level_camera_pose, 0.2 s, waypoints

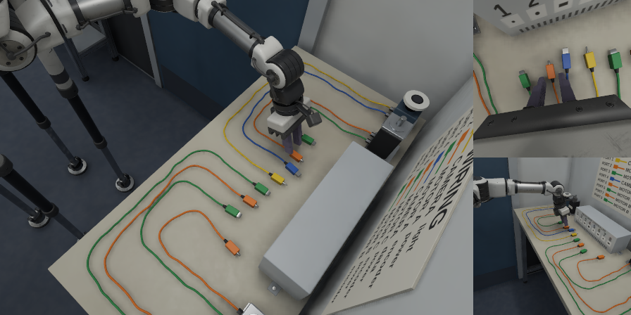R 181 704 454, 25 94 -23, -67 0 -75, 26. Camera 751, 4 86 50, 100 -5 0
R545676363525594477433500425026

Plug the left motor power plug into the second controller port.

R548682362525594476433500426026
